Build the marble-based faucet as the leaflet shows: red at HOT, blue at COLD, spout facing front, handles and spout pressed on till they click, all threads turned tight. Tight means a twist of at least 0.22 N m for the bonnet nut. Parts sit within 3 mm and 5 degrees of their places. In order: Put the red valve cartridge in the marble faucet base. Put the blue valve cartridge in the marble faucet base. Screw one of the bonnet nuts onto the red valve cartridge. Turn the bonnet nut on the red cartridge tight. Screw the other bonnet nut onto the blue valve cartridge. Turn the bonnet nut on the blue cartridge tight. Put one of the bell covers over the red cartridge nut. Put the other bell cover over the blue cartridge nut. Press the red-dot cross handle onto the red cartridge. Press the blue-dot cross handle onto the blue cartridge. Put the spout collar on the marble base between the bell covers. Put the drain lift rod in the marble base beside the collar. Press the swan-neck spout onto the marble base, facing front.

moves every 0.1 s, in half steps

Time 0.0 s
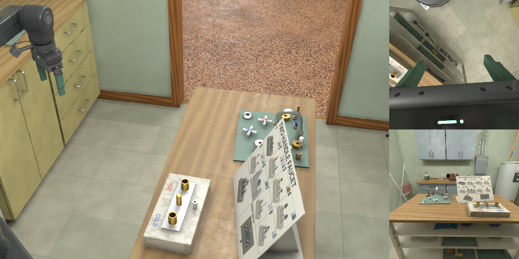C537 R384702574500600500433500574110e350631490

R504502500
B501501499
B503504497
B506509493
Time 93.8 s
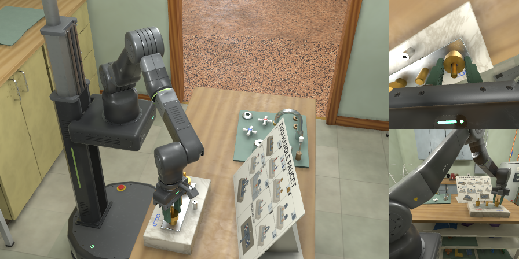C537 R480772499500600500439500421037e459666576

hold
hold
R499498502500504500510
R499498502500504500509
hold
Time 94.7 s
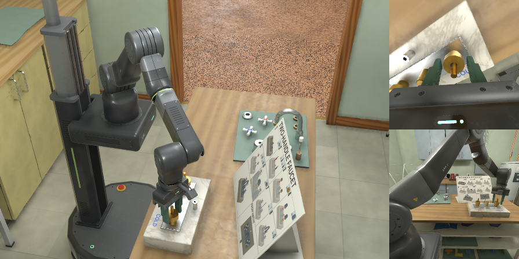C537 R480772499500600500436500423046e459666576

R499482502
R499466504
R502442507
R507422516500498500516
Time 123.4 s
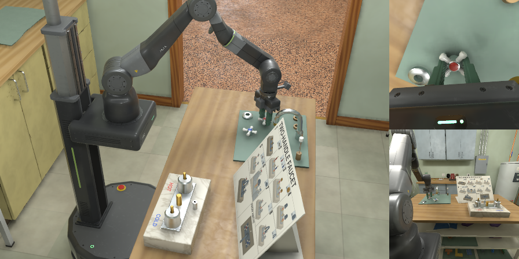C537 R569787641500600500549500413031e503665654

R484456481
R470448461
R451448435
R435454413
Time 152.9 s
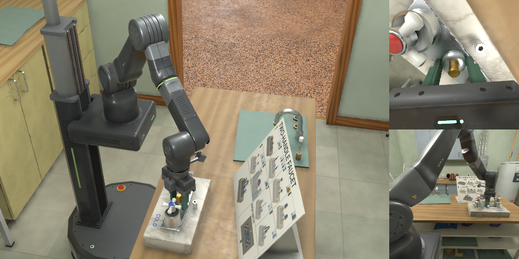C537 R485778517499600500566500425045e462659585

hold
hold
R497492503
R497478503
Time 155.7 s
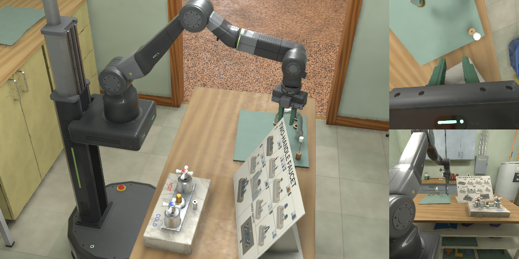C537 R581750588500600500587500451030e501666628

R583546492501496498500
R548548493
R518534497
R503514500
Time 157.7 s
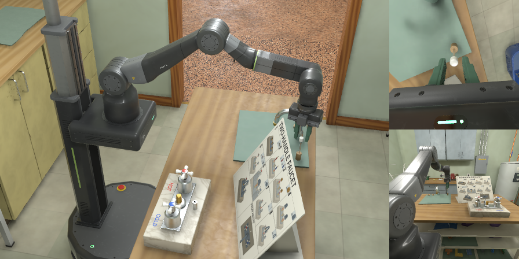C537 R594766587500600500588500452030e513683625

R497522500
hold
hold
R499498502500500500470
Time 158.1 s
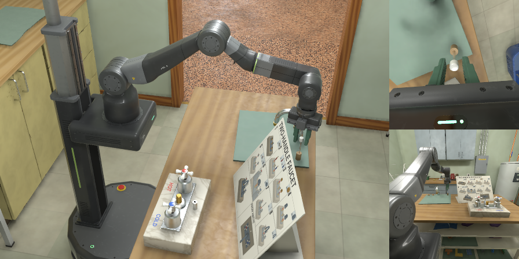C537 R594770586500600500588500452030e514684625

hold
hold
hold
hold
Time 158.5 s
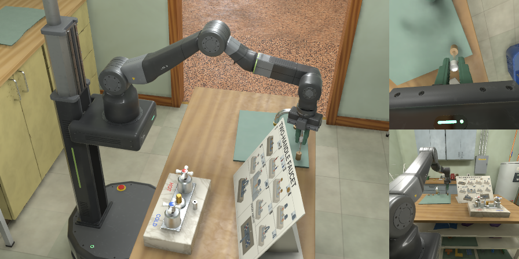C537 R594770586500600500588500452015e514684625

hold
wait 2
R497484500
R497468500
R497458500
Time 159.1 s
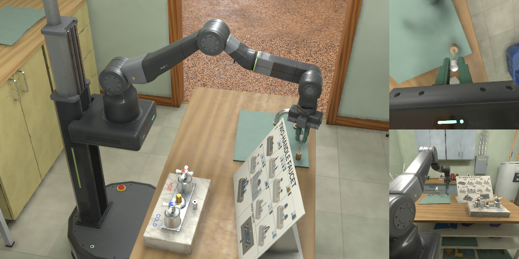C537 R594767586500600500588500452014e513683625

R499456502
R499452502
R494448500
R481432497
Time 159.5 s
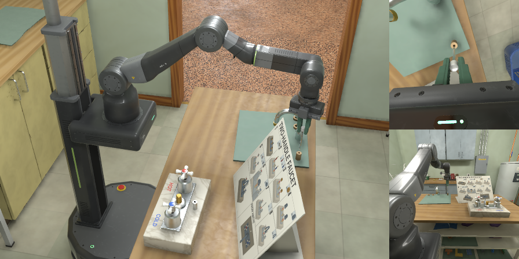C537 R594757586500600500588500452014e511680625

R464416493
R434420488
R405438482
R389458477
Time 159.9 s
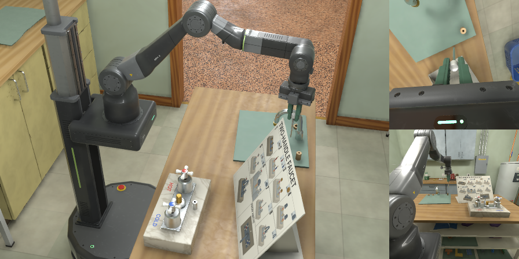C537 R580741584500600500588500452014e499664626

R384478473
R386490461499500502500
R388494450
R394496439
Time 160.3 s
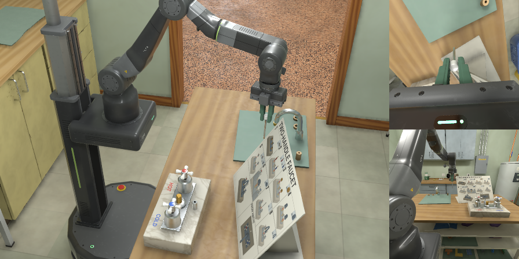C537 R558738577500600500588500452014e482650624

R398498432
R404502424
R410502418
R415504415
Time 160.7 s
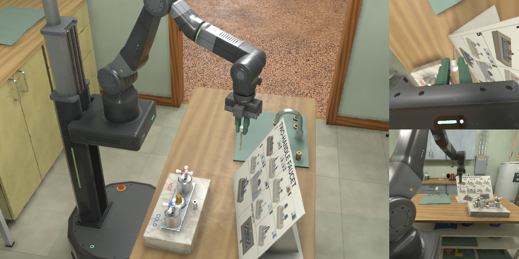C537 R534739558500600500588500452014e471646618

R418504412
R420504409
R423504408
R423506408
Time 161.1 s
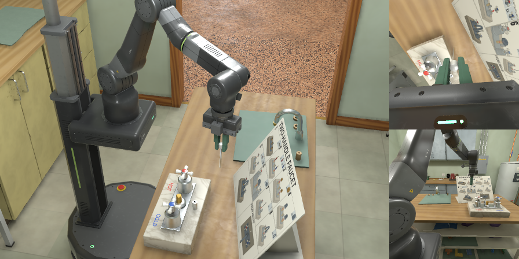C537 R516740538500600500588500452014e466647608

R423508408
R426510411
R434516420
R453528447
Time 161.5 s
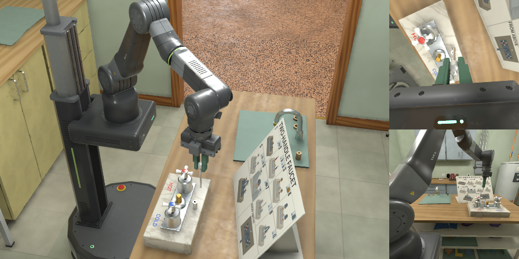C537 R500743518500600500588500452014e462651596

R475534474
R491522492
hold
hold
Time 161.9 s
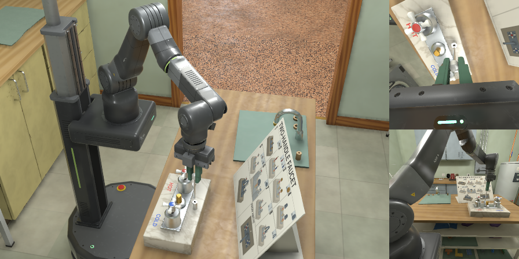C537 R497748514500600500588500452014e462654593

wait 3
R499496504
hold
hold
R500498503
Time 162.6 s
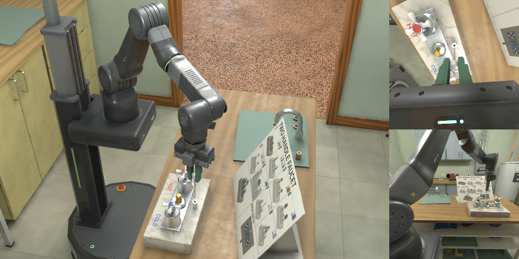C537 R497748514500600500588500452014e462653593

hold
R497500503
R497510503
R500522503
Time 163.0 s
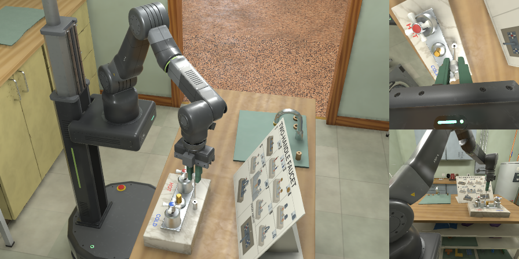C537 R497749514500600500588500452014e462654593

R500528503
R499528502
R499528502
R497530503
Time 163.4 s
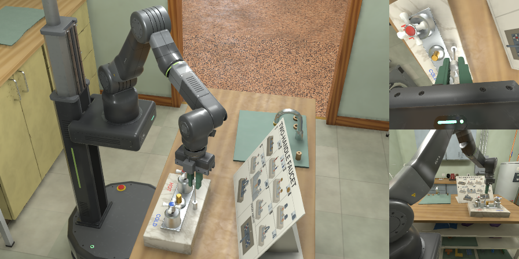C537 R498755514500600500588500452014e464656591

R497524503
R499518502
hold
R499502504
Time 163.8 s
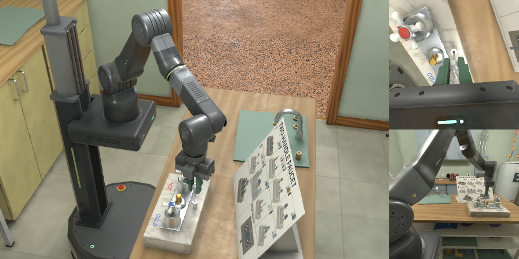C537 R498760514500600500588500452014e465657589

hold
hold
R499500502501500498514
hold
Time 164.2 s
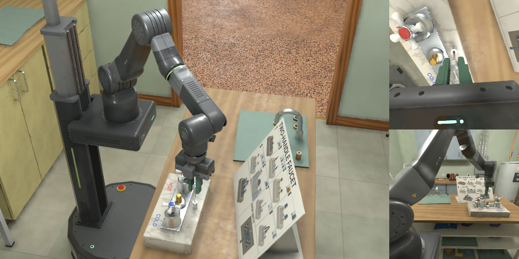C537 R497760514500600500588500452014e465657589

hold
hold
R500500503500500500500
hold
hold
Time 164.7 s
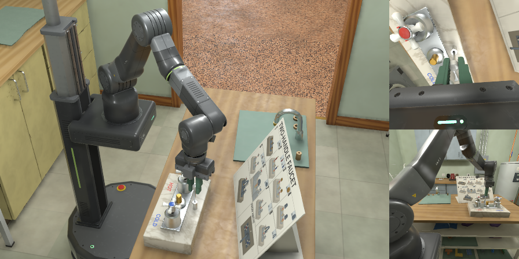C537 R498760514500600500588500452014e465657589

hold
R497500503
hold
R499494502
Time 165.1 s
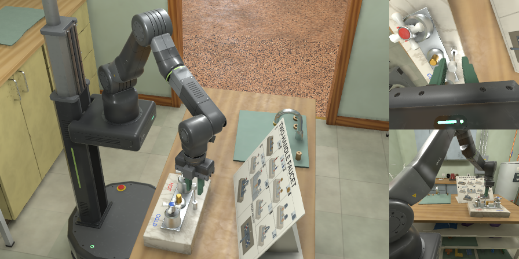C537 R497760514500600500588500452028e465657589

R499484502
R500470503
R502450507
R510434513500498500510
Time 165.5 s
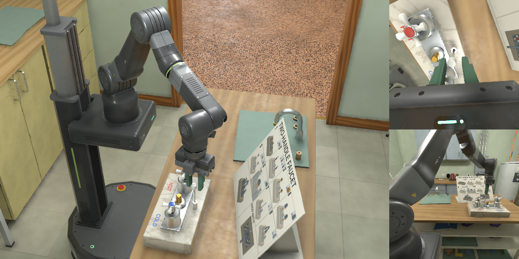C537 R498756515500600500588500452028e463655591

R528426535499490502500
R550430555499480502500
R569452574500470500500
R578476584500462500500
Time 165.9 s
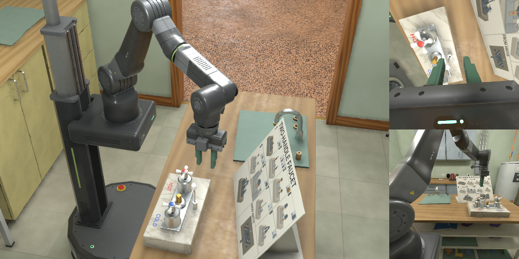C537 R509740525500600499594500465038e465650601

R582494588499456502500
R582500588497454500500
R582502588498450499500
R582500588498446499500
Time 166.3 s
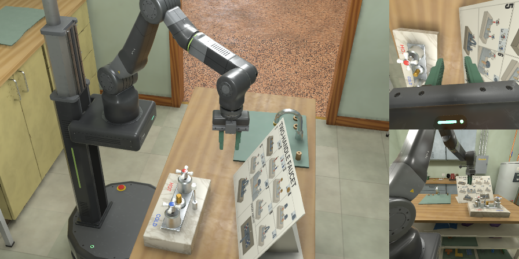C537 R527740545500600498600500500038e471648611

R583500588498444499500
R583500588498442499500
R583500588498442499500
R584502590498442499500
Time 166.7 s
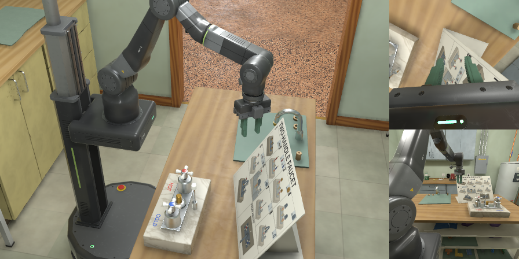C537 R546740564501600496590500543038e478649620

R584502590498442499500
R584502587500442497500
R582502588500444497500
R582502588500448497500
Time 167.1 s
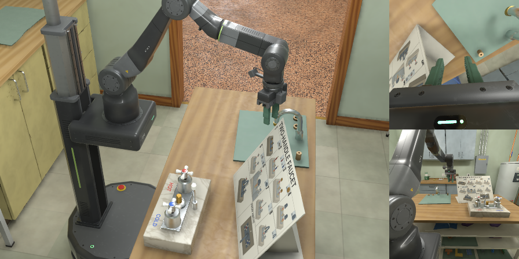C537 R565741583504600497562500578038e487652628

R584500590500450497500
R583502588500452497500
R582504588500458497500
R582506585500464497500
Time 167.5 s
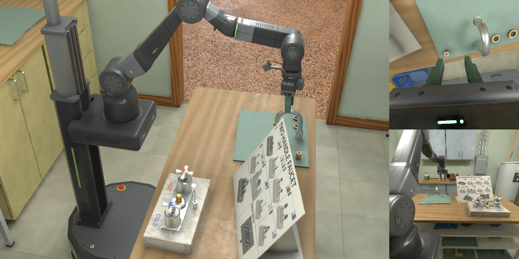C537 R585742603506600498531500595038e497660636

R578518582500472497500
R567530573501480498500
R541542545500490500500
R514544517
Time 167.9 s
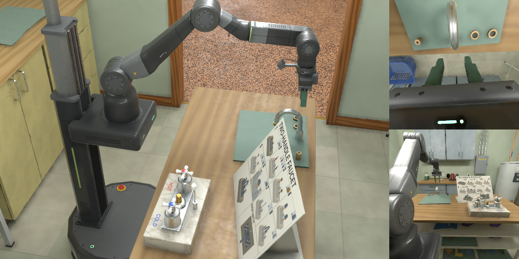C537 R599749618506600499515501599038e507670642

R499528502
hold
hold
hold
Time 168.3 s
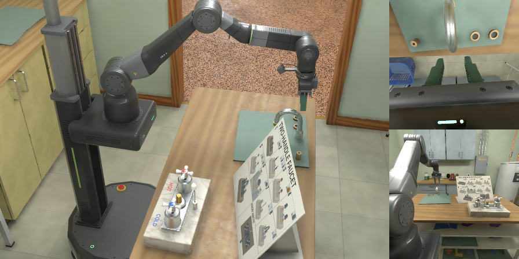C537 R599752618507600499515500599038e508671642

hold
hold
R498498499
R498498496
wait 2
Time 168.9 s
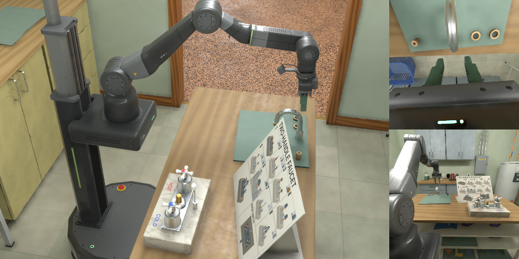C537 R599752617507600499515500599038e508671642

hold
R496520502
R496542502
R497554500
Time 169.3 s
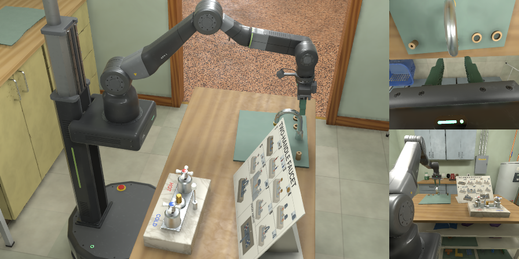C537 R599757617507600499515500599038e509672642

R497558500
R497558500
R499556502
R500548500
